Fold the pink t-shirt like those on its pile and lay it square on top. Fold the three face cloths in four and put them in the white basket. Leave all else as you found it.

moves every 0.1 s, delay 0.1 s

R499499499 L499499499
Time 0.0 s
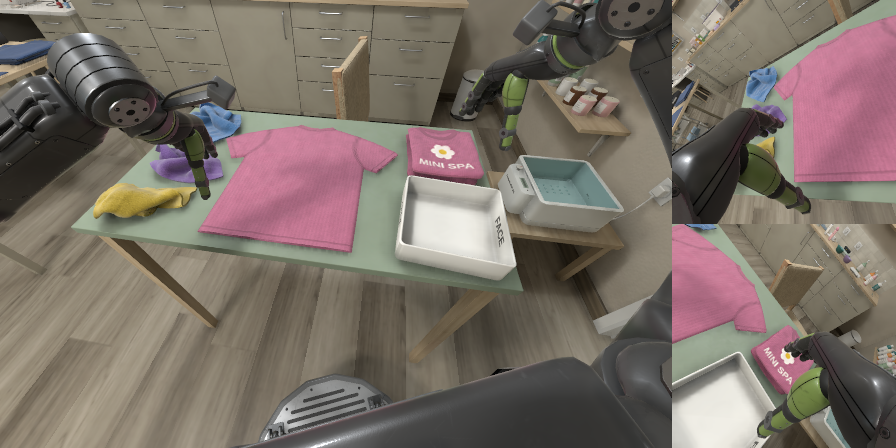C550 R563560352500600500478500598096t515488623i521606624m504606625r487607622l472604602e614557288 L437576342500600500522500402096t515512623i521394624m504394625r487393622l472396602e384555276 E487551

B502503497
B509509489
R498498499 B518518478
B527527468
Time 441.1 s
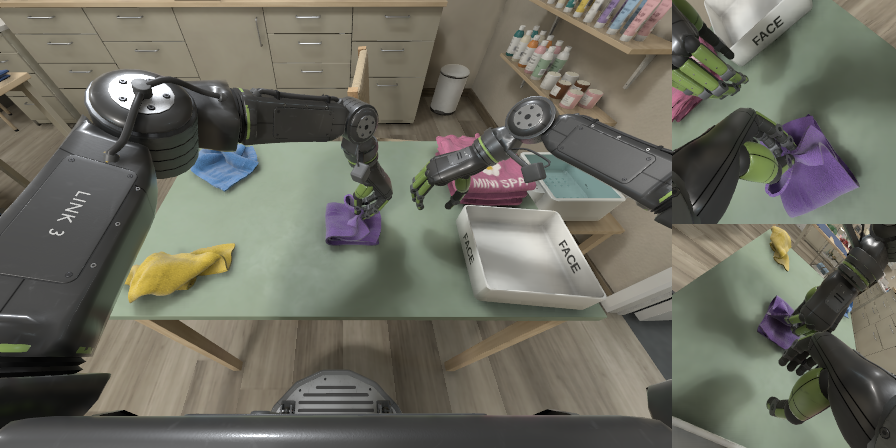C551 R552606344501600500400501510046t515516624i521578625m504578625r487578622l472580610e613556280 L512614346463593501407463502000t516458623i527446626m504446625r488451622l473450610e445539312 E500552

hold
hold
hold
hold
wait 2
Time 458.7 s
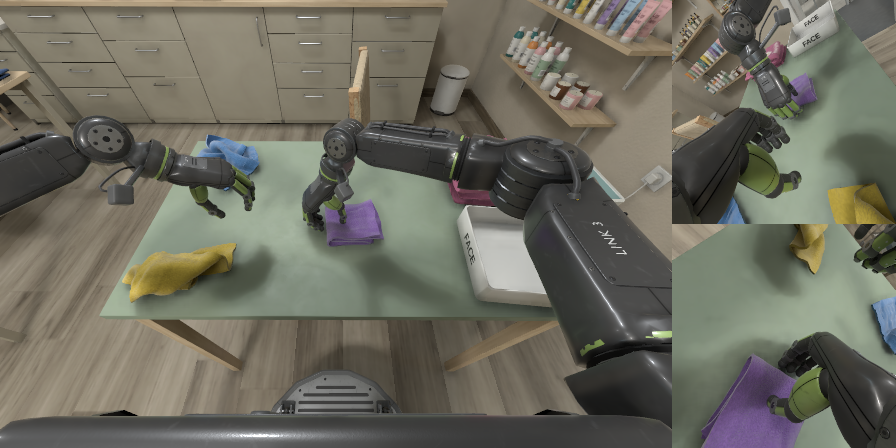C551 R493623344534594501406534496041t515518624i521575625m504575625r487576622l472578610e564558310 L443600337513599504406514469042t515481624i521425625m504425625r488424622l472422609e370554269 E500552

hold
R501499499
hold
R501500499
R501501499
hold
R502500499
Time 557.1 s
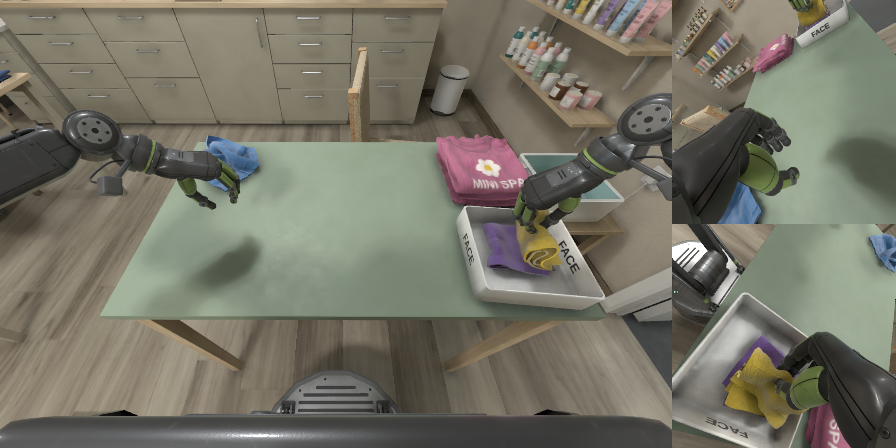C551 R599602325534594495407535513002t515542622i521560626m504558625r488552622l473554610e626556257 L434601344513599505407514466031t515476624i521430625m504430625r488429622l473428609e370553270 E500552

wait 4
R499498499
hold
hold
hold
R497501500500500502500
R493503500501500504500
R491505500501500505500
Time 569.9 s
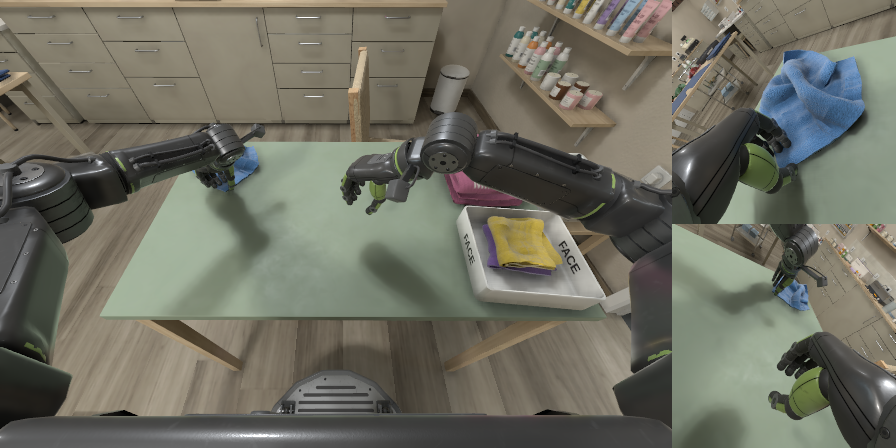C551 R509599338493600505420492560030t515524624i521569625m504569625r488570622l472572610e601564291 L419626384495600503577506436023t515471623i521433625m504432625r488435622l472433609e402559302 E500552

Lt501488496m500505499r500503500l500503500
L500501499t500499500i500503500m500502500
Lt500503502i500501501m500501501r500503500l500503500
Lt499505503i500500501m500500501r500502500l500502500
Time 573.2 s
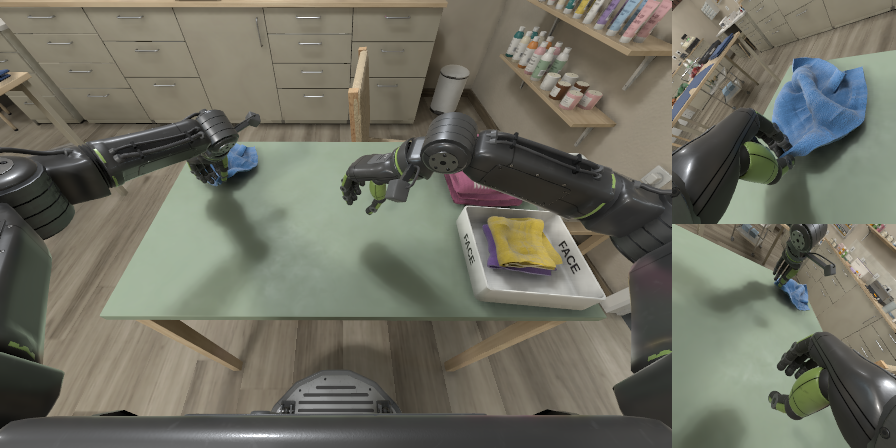C551 R509599338493600505420492560030t515524624i521569625m504569625r488570622l472572610e601564291 L419618382496600503577505436002t516458623i520442625m504442625r488446622l472444609e399556300 E500552

L502499497
R500499500500499500500 L505499494
R499499503500498500500 L510498490500501500500
R498499505500497500500 L515498486500502500500
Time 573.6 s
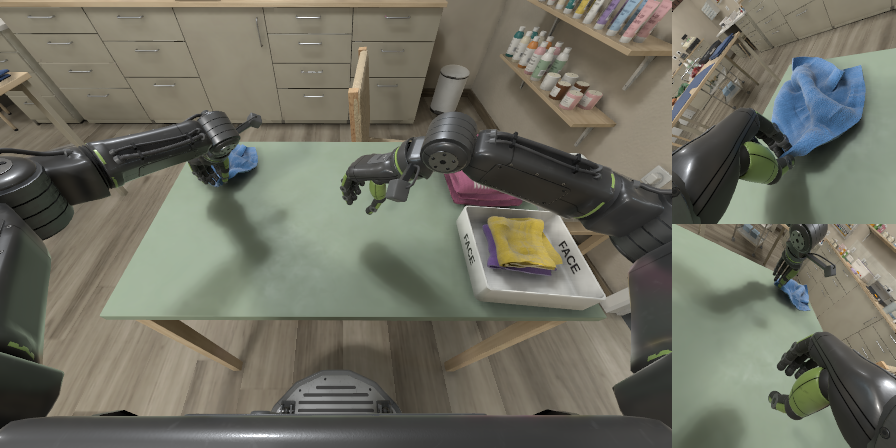C551 R509599339493600504420492559030t515524624i521569625m504569625r488570622l472572610e601564291 L420618380496600503577505436002t516458623i520442625m504442625r488447622l473445609e398556300 E500552

R498499505501496500500 L518498482500503500500
R497499506501496500500 L521498478500503500500e497496498
R496499507500496500500 L523498475500503500500
R496500507500495500500 L523498475500503500500
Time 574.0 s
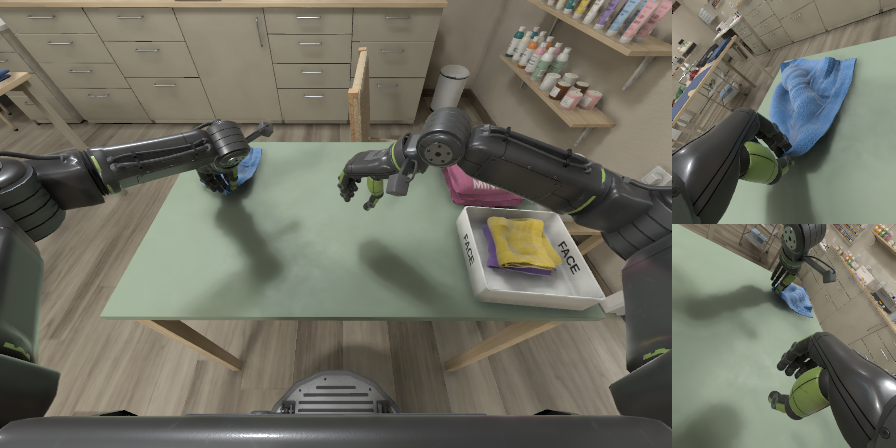C551 R508599342493600505417492554030t515524624i521569625m504569625r488570622l472572610e600564293 L429618372496600504574506433002t516458623i520442625m504442625r488447622l473445609e397556299 E500552

R496501507500495500500 L521499474499503500500
R495500507501496500500 L519498473499503500500t502479490
R494499507501496500500 L517498473499503500500
R494499507500495500500 L516498472500503500500e498498499
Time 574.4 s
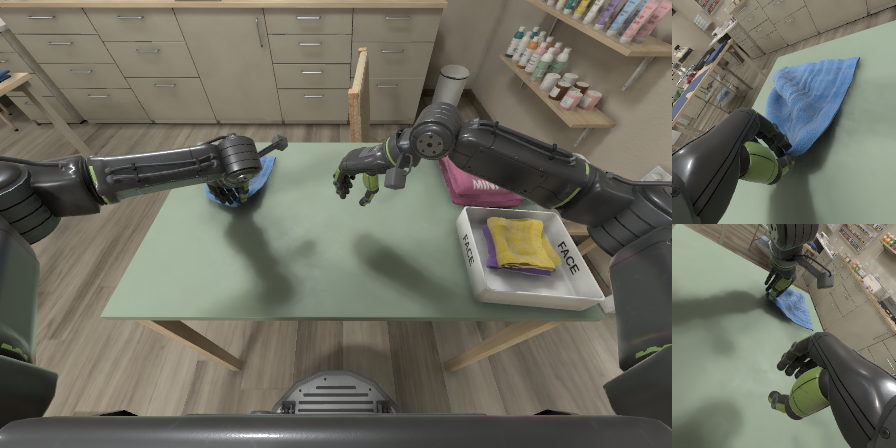C551 R506600345493600504413492549030t515524624i521569625m504569625r488570622l472572610e597565295 L436618362496600504571506430002t516458623i520442625m504442625r488447622l473445609e395556298 E500552

R494500506500495500500 L515499472500504499500
R494501506500496500500 L513499472499504499500
R494499506500496500500 L511498472500504499500
R494501506500496500500 L510499470500505499500
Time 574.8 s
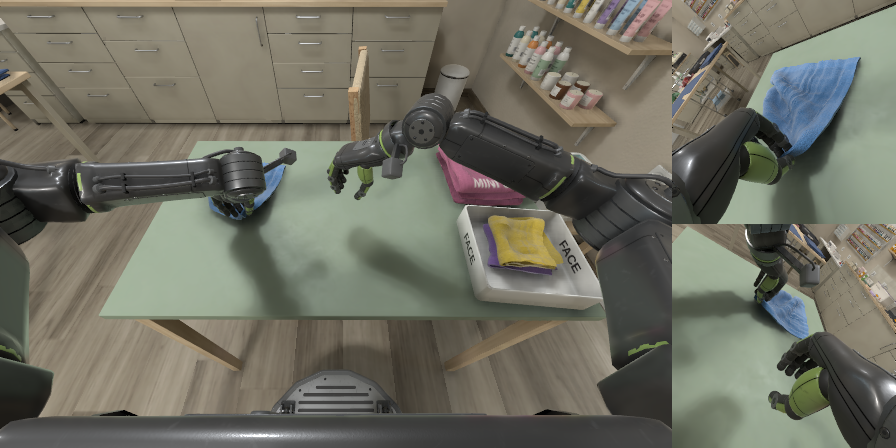C551 R503599348492600503410492542030t515524624i521569625m504569625r488570622l472572610e593564298 L443616349497600504567505426001t516458623i520442625m504442625r488447622l473445609e393554297 E500552

R492501506500496500500 L510499469500506499500
R492502505500496499500 L509499469500506498500e495499495
R492502505500496499500 L508499469500506498500
R491502506500496500500 L508499469501506498500
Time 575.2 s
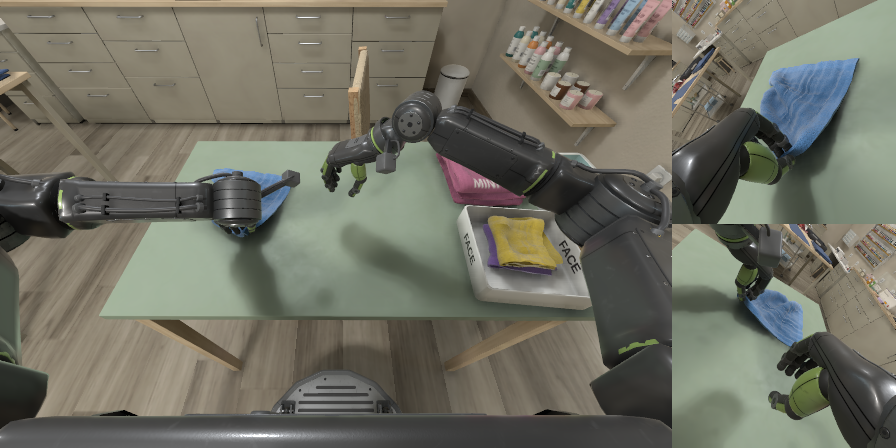C551 R499600351493600503407493536030t515524624i521569625m504569625r488570622l472572610e588565300 L447616336500600505560504420001t516458623i520442625m504442625r488447622l473445609e391555295 E500552

R491503506500496500500 L507500467500506498500
R491503505501496500500 L506499467500506499500
R490502504501496500500 L505499468500506499500
R491502504500497500500 L504499472500505498500e496501495
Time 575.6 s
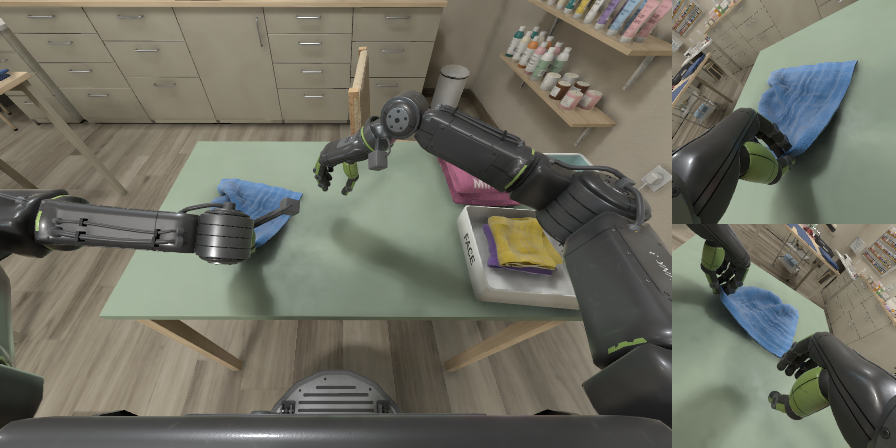C551 R495602354493600503405493530030t515524624i521569625m504569625r488570622l472572610e583566303 L450616322502600506553504415001t517458623i520442625m504443625r488447622l473445609e388557292 E500552

R493501503500497499500 L502499477500504499500e497498497
R495501502 L501499483500503499500
R498501501500499500500 L501500488
L501499494500501500500
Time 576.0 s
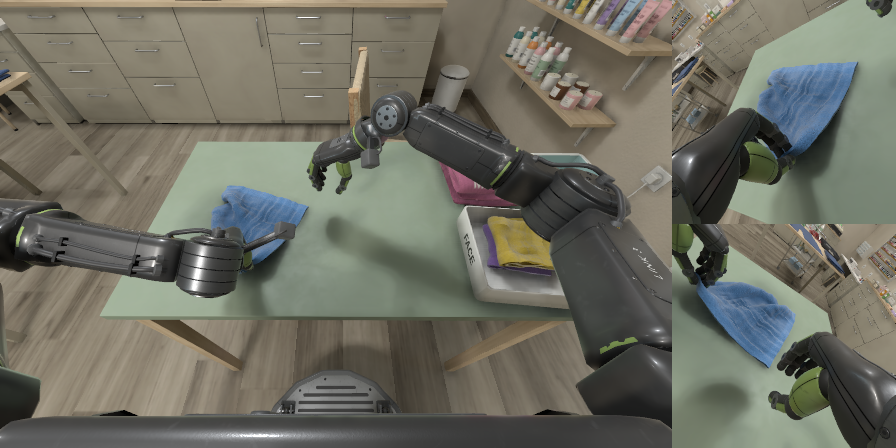C551 R492603356494600502404494527030t515524624i521569625m504569625r488570622l472572610e579566305 L451617313505600506548503412001t517458623i520442625m504443625r488447622l473445609e386557290 E500552

hold
hold
hold
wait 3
R493501500500501500500t500502500i500499500r500499500
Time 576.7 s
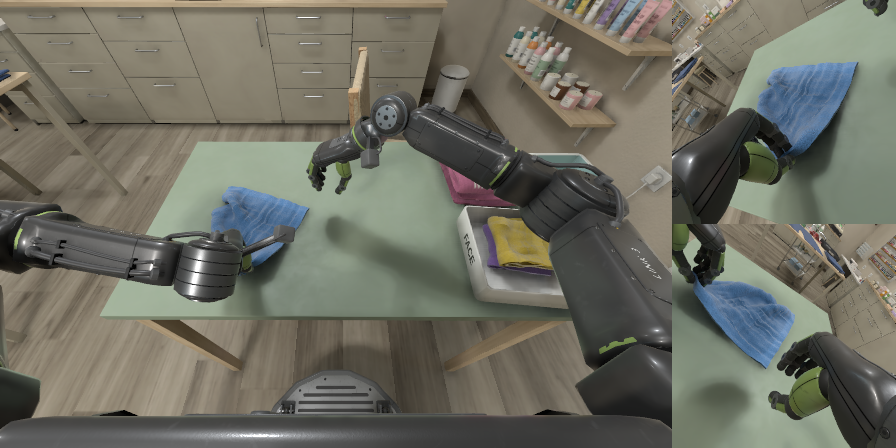C551 R492603356494600502404493527030t515524624i521569625m504569625r488570622l472572610e578567305 L451617313504600506548503412001t517458623i520442625m504443625r488447622l473445609e386558290 E500552

R484503501500502500500t500506499i500497500m500498500
R476507502500504500500t500502500i500499500m500499500
R473510502500505499500l500499500e478500506
R475513501500505499500t500497501i500501500e479501505
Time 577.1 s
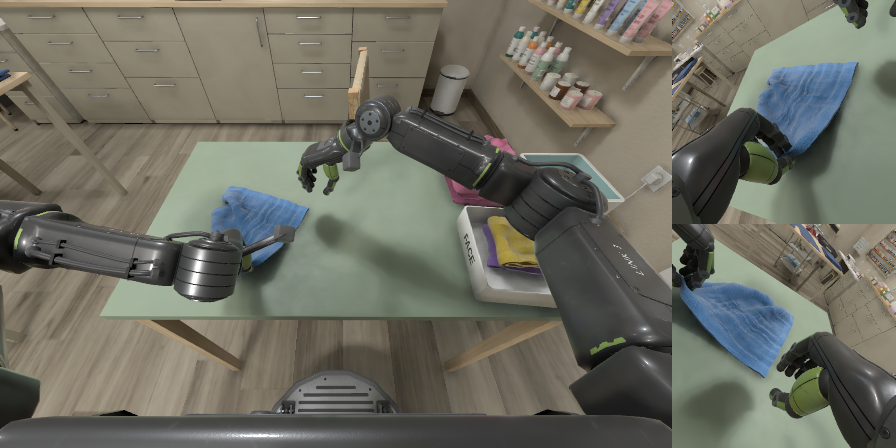C551 R486605357494600502405494530024t515528624i521567625m504568625r488569622l472572610e573567307 L451617313504600506548503412001t517458623i520442625m504443625r488447622l473445609e386557290 E500552

R478514501501505500500e482504503
R484517501501505500500
R489518500500505500500
R493521500
